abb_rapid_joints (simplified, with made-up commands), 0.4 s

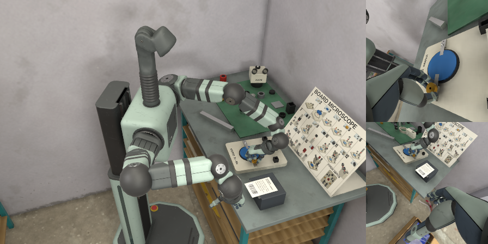R joints 162 57 27 107 64 -49 -74, 378 -307 254, -48 5 -88, 71 60 -35, 81, tips 13 -10 103, 18 89 104, 3 90 105, -11 90 102. L joints 105 -14 -8 57 -51 -83 -141, 477 119 43, -1 1 -100, 95 -30 -1, 17, tips 12 -24 104, 20 -53 106, 4 -53 105, -8 -36 47. Torso joints 705. Base. Camera 431 -1028 1209, -18 75 -64, 98 21 -4
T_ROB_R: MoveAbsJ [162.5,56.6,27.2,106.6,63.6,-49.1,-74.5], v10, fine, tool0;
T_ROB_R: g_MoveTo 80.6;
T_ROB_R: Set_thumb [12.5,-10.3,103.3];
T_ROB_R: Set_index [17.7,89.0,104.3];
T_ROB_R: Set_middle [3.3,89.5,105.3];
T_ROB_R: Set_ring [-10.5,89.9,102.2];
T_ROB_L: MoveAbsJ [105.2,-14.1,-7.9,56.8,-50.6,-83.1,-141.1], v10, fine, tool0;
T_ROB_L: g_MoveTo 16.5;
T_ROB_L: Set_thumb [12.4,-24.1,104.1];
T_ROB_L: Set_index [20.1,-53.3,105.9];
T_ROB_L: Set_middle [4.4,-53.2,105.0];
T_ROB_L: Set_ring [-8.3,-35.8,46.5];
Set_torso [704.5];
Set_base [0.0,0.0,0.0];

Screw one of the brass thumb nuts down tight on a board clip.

T_ROB_R: Set_thumb [12.5,-10.2,103.3];
T_ROB_R: Set_index [17.8,89.0,104.3];
T_ROB_R: Set_ring [-10.6,89.9,102.2];
T_ROB_L: MoveAbsJ [105.2,-10.0,-2.8,57.4,-46.4,-83.4,-135.9], v60, fine, tool0;
T_ROB_L: g_MoveTo 18.2;
T_ROB_L: Set_thumb [12.4,-22.9,104.2];
T_ROB_L: Set_index [20.1,-54.5,106.0];
T_ROB_L: Set_middle [4.4,-54.3,105.0];
T_ROB_L: Set_ring [-8.2,-35.8,46.5];
